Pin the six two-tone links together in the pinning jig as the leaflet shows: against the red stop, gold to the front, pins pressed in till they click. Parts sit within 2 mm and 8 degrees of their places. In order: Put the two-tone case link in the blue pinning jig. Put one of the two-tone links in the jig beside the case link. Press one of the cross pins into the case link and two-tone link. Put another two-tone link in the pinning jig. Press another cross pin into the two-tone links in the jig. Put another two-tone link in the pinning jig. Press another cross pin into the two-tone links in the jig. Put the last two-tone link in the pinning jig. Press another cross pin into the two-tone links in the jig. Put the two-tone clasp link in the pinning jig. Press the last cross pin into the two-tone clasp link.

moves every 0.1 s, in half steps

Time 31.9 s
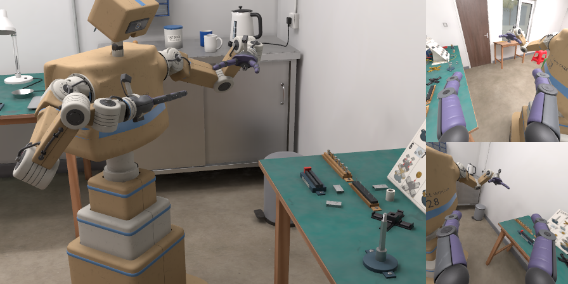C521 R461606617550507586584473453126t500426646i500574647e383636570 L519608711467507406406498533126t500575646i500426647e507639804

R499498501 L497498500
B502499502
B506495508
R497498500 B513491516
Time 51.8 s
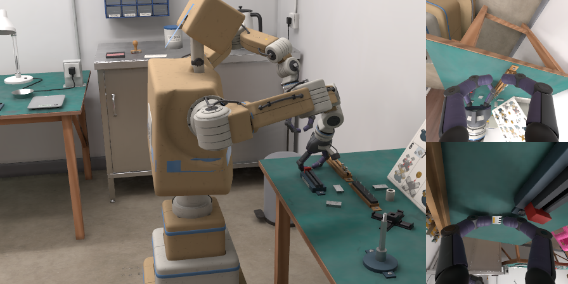C521 R577685668481592534413500451018t500483630i500517630e561603597 L577665705520592465587500550013t500515630i500485631e518585758

Ri500495500
Rt500502500i500495500
Rt500503500i500495500
Rt500504500i500495500
Rt500500499i500498499
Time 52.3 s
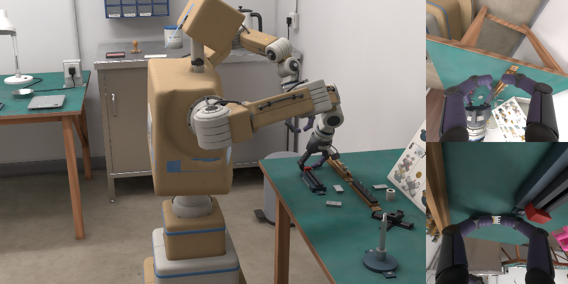C521 R577685668481592534413500451011t500485630i500513631e561603597 L577665705520592465587500550013t500515630i500485631e518585758

Rt500503497i500493495
Rt500506496i500489493
Rt500507496i500488493
R496498498t500508496i500487493
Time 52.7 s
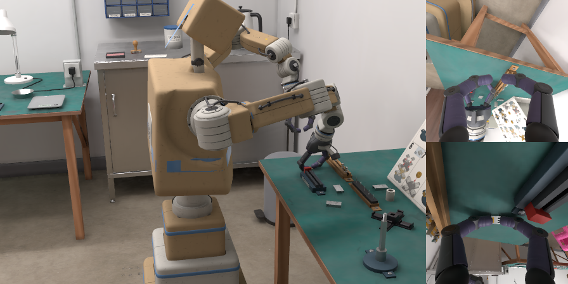C521 R577685668481592534413500451011t500485630i500512631e561603597 L577665705520592465587500550013t500515630i500485631e518585758

hold
hold
R497498497i500487492
hold
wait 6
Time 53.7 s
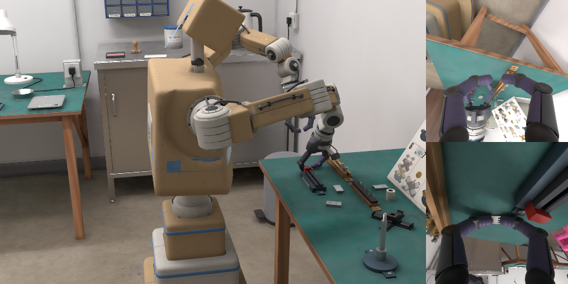C521 R577685668481592534413500451011t500485630i500512631e561603597 L577665705520592465587500550013t500515630i500485631e518585758

Re497520508
Re497530511
R497498497e494532514
Re493526515
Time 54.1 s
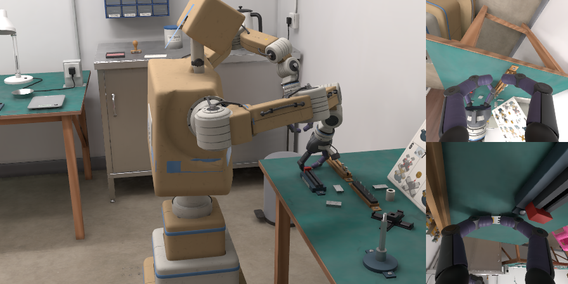C521 R577685668481592534413500451010t500485630i500512631e561608598 L577665705520592465587500550013t500515630i500485631e518585758

hold
R496496496501498499500
R496494496500494494500
R497492497500490489500
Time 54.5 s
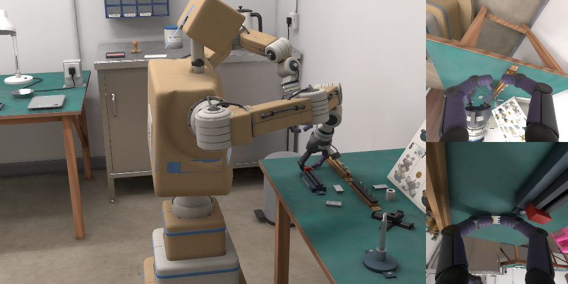C521 R577685668482592534414502448010t500485630i500512631e561609598 L577665705520592465587500550013t500515630i500485631e517586758

R496490498499484479500
R497486497501478472500
R496482496501472469500
R497478497501470466500
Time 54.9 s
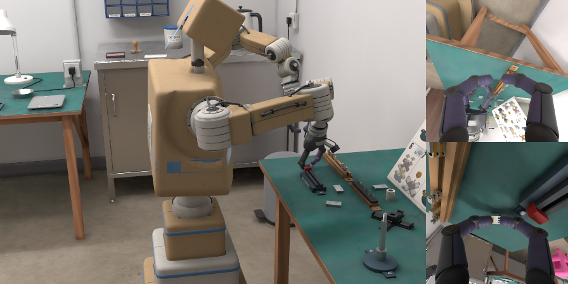C521 R577683668494595532424516437010t500485630i500512631e562605596 L577665705520592465587500550013t500515630i500485631e517586758

R497476500499470465500
R496476501499470465500
R494478506499468462500
R493480510500466459500
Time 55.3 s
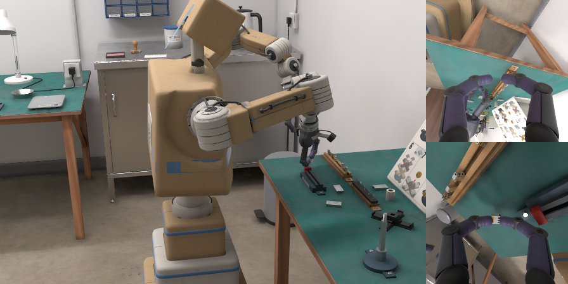C521 R577678669514594532451535420010t500485630i500512631e562600594 L577665705520592465587500550013t500515630i500485631e518586758

R493484513500464459500
R493488515500466459500
R491492517501464458500
R493494518501464458500e495502513
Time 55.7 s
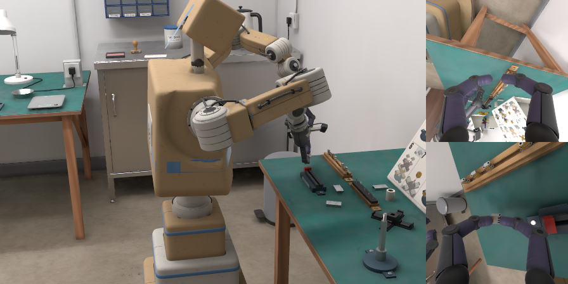C521 R577676673533586538486544411010t500485630i500512631e560595596 L577665705520592465587500550013t500515630i500485631e518586758

R490498518501464458500e498512510
R491498520500464456500
R491498517500464456500
R493496518501464458500
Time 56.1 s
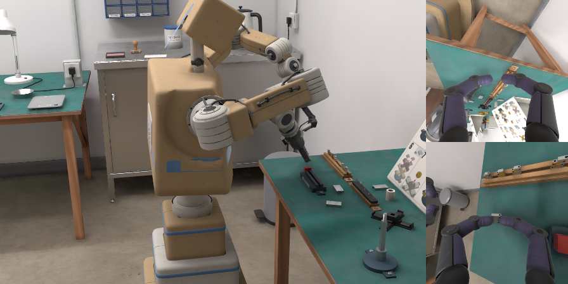C521 R576676678547574548524542412010t500485630i500512631e559596599 L577665705520592465587500550013t500515630i500485631e518585758

R493498518501464458500e504522502
R491500517500466459500e507530499
R491504517501466460500e512534492
R493508515502466462500e513536482
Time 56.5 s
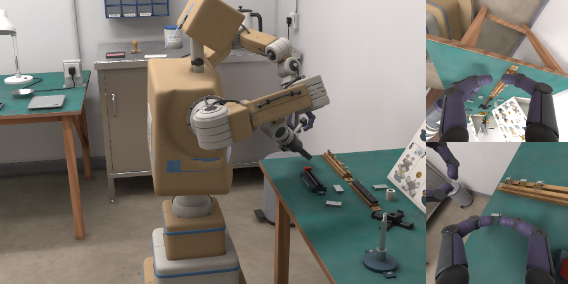C521 R574676683552560561556530423010t500485630i500512631e560601599 L577665705520592465587500550013t500515630i500485631e518585758

R494512511501468463500e516538479
R496514507501470463500e515532481
R494510503501470466500e512516483
R496506498501472469500e506504489
